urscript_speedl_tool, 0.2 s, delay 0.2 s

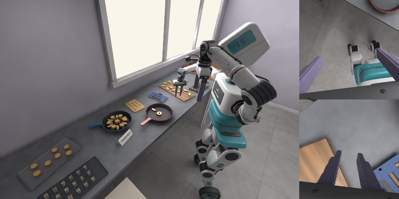R 296 770 1199, -2 100 -1, -99 -2 -13, 37. L 281 424 684, 0 100 0, 13 0 99, 128. Base. Camera 1718, 0 57 82, 100 0 0

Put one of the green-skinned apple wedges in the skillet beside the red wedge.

speedl(in_tool([-0.148, -0.234, -0.001, 0.00, -0.03, 0.54]), a=5) # right
rq_move(181) # right
speedl(in_tool([0.000, 0.000, 0.000, 0.00, 0.00, 0.00]), a=5) # left
rq_move(0) # left
set_base([0.000, 0.000, 0.00])
